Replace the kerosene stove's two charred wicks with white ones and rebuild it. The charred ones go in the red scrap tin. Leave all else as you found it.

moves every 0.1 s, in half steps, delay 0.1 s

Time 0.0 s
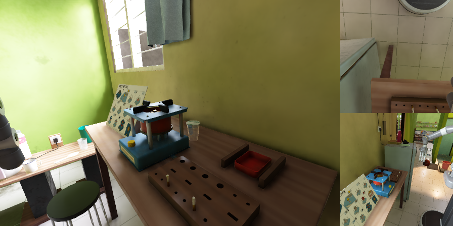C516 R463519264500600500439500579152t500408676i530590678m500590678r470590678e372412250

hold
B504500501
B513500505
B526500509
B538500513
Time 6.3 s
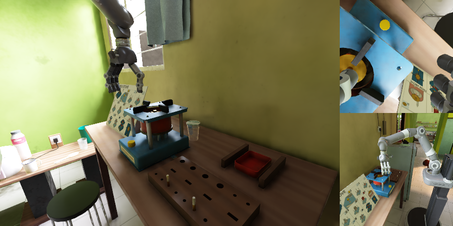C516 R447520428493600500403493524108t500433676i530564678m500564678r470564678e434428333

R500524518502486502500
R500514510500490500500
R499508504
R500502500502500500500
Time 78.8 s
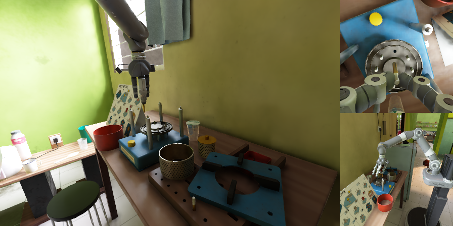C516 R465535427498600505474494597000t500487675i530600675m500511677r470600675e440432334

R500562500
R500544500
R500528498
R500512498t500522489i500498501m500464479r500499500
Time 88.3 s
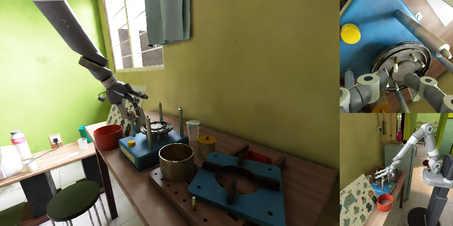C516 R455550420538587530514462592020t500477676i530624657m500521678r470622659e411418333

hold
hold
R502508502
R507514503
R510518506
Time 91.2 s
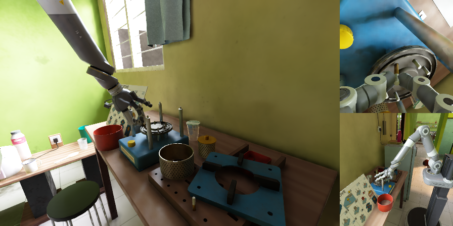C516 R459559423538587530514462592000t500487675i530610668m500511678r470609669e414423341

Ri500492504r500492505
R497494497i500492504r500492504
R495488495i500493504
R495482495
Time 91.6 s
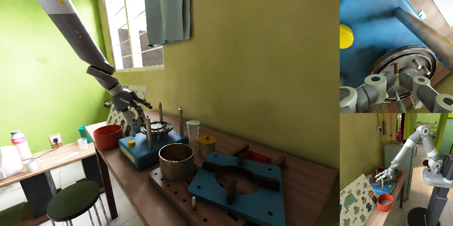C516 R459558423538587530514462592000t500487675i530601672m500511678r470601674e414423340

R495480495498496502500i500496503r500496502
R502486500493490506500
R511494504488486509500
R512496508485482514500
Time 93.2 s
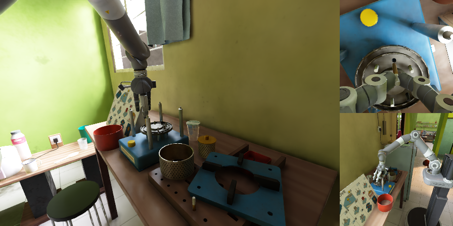C516 R465551428498600506474494596000t500488675i530595676m500511678r470594677e445437338

hold
Rt500527486i500499500
R500502500
R500510500502500502500
R502514500503500503500
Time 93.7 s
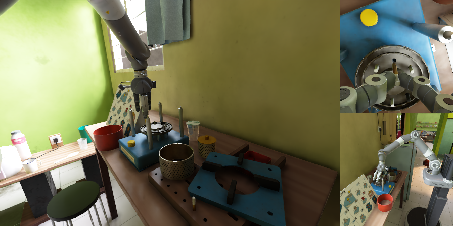C516 R465551428498600506474494596000t500488675i530594677m500511678r470594677e445437338

R502514500503500503500
R500514500
R500514498
R500512498
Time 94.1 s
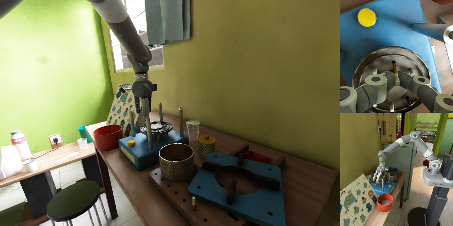C516 R465554428496600508474492596000t500488675i530594676m500511678r470594677e447439338

R500510500
R500508500
hold
hold
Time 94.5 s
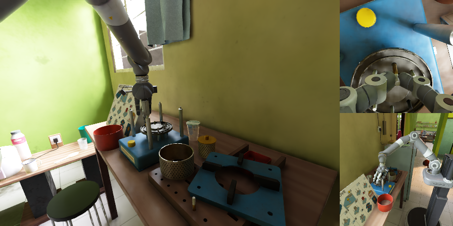C516 R465556427496600508474492596000t500488675i530594676m500511678r470594677e447439338

hold
R500506500
R500508500
R500512500
R500516500
R500500500
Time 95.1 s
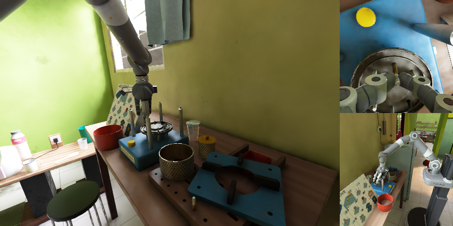C516 R465557428497600508474491596000t500488675i530594676m500511678r470594677e447440338

hold
hold
hold
R500502500
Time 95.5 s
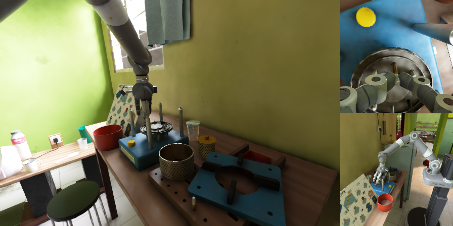C516 R465556428496600508474492596000t500488675i530594676m500511678r470594677e447440338

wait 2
R500500498t500526486m500456471
R500496498
R500496498
hold
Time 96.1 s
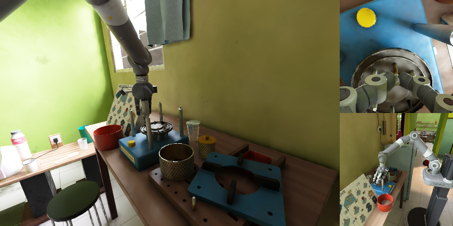C516 R465556427496600508474492596000t500488675i530594676m500511678r470594677e447439338

hold
R500498500
R500502500
R500504498
R500508498
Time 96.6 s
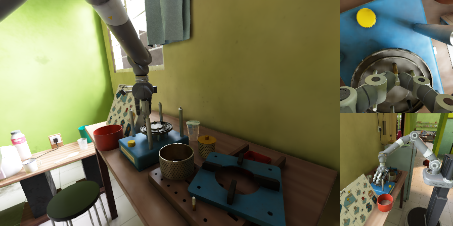C516 R465556427496600508474492596000t500488675i530594676m500511678r470594677e447439338

R500514500
R500518500
R500520498
R500500502
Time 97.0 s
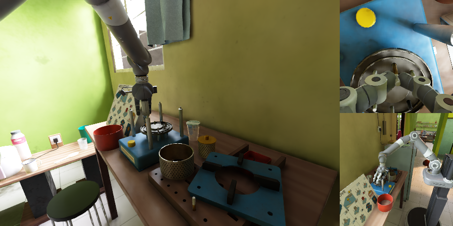C516 R465557427497600508474491596000t500488675i530594676m500511678r470594677e447439338

R500500500t500527485m500457472
hold
R500502498
hold
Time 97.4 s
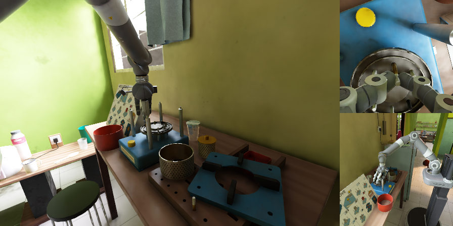C516 R465557428497600508474492596000t500488675i530594676m500511678r470594677e447439338

hold
R500502498
R500500498
R500496498
hold
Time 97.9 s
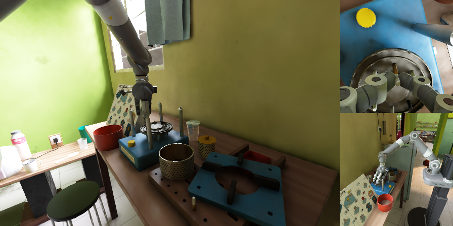C516 R465557427497600508474492596000t500488675i530594676m500511678r470594677e447439338

R502498498
R502500498
R500504498
R500506500
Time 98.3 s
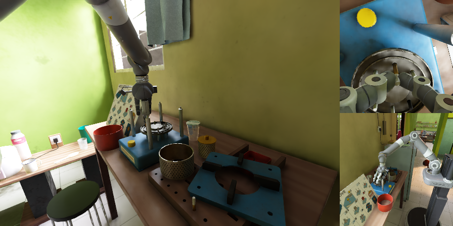C516 R465557427496600508474491596000t500488675i530594676m500511678r470594677e447439338

R500510500
R500516500
R500520498
R500524498
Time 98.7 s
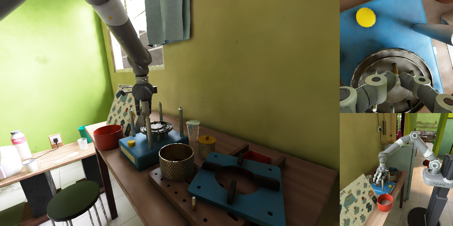C516 R465557427497600508474491596000t500488674i530594676m500512678r470594677e447439338

R500526498
hold
hold
hold
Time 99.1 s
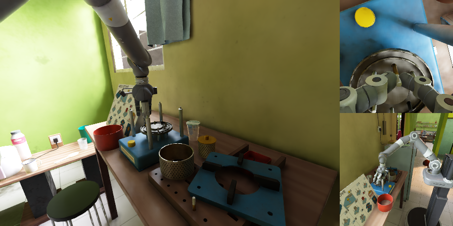C516 R465558427497600509474491596000t500489674i530594676m500512678r470594677e448440339

R501520496
R503520493498502500500
R501518494498506500500
R501518496498512502500
R499518496498518500500
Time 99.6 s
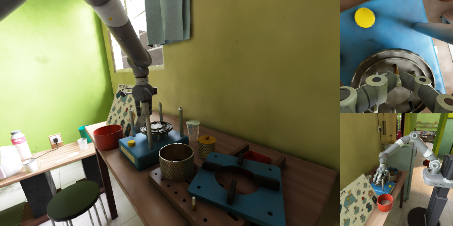C516 R465558427497600509477491597000t500489673i530594676m500513678r470594677e447440338

R501518496498520500500
R499516496498516500500
R499516496496510501500
R499516496496506501500
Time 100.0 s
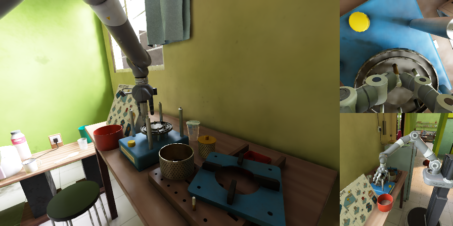C516 R465558427498600510489490599000t500489674i530594676m500512678r470594677e446439339

hold
hold
hold
R499518496498498500500
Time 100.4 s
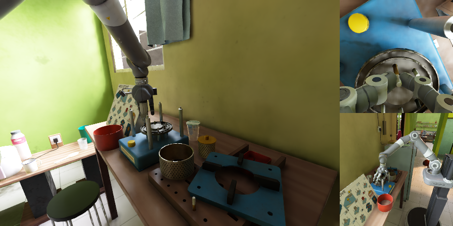C516 R465558427498600509491491599000t500489674i530594676m500513678r470594677e446439339

R499520496498494500500
R501522496498490500500
R501524496498490500500
R501526496498490500500
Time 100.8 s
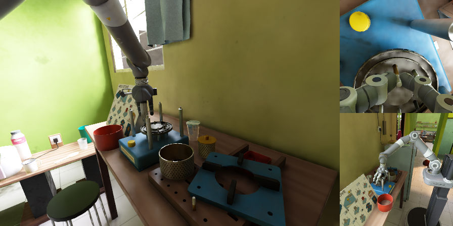C516 R465559427498600509486490599000t500490673i530594676m500513678r470594677e446439339

R499526496496490501500
R499526496496490501500
R499526496498490500500
R501526496498490500500
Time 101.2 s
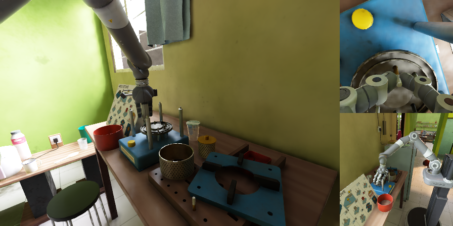C516 R465560427497600509479491597000t500490673i530594676m500513678r470594677e447440339

R501524496498492500500
hold
hold
hold
R499524496
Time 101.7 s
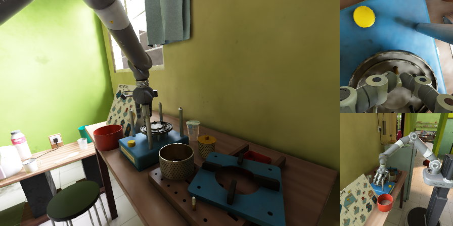C516 R465561427497600509474490596000t500490673i530594676m500513678r470594677e448441339

R499528496
R499530494
R499532494
R499534496
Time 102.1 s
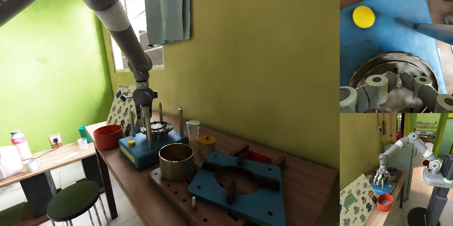C516 R465563427497600509474490596000t500490673i530594676m500513678r470594677e449441339

R499534496
R499532496
R499528496
R499524496
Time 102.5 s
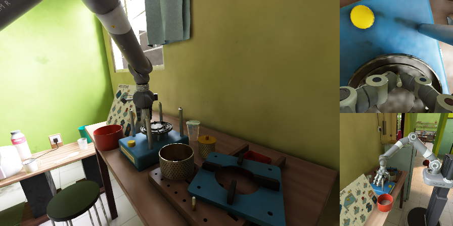C516 R465565427497600509474490596000t500490673i530594676m500513678r470594677e449443340

hold
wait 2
R499514496
R499510496
R500504498
